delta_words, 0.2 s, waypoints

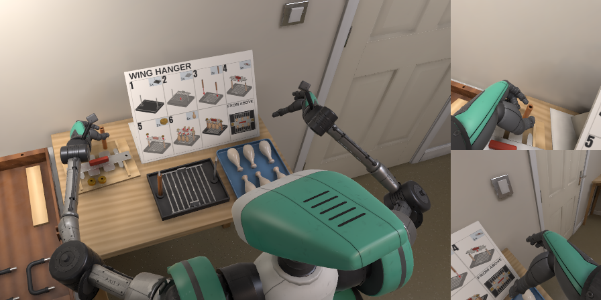R 266 958 1020, -60 65 47, 62 1 79, 96, tips 15 -12 123, 21 106 124, 4 106 125, -13 107 122, -28 104 102. L -308 1072 970, 48 64 60, 78 0 -63, 17, tips 15 -25 124, 15 -69 126, 6 -44 74, -10 -40 66, -21 -39 59. Base. Camera 1166, 6 76 65, 100 -8 0

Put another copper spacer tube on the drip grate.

R right 0i500500500r500500500 L right 0 close 7t500495500i500505500m500500500r500500499l500500500 B500500500
